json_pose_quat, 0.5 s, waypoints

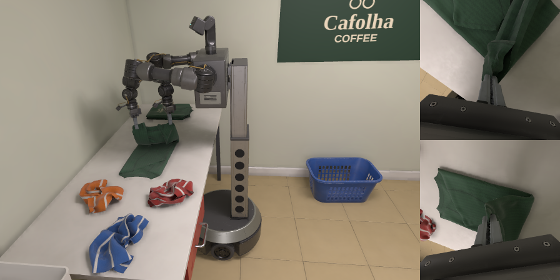R 523 112 982, -10 18 -98, 45 -87 -21, 4. L 324 41 982, -4 8 -100, 46 -89 -8, 2. Base. Camera -127 1698 1723, 11 -88 -46, -99 -10 -4
{"right": {"position": [0.523, 0.112, 0.982], "rotation": [0.101, -0.967, -0.233, 0.026], "gripper": 0.004}, "left": {"position": [0.324, 0.041, 0.982], "rotation": [0.041, -0.971, -0.235, 0.010], "gripper": 0.002}, "base": [0.000, 0.000, 0.000]}

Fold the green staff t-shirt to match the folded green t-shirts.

{"right": {"position": [0.524, 0.110, 0.982], "rotation": [0.103, -0.966, -0.234, 0.026], "gripper": 0.000}, "left": {"position": [0.325, 0.039, 0.982], "rotation": [0.043, -0.971, -0.235, 0.010], "gripper": 0.000}, "base": [0.000, 0.000, -0.003]}
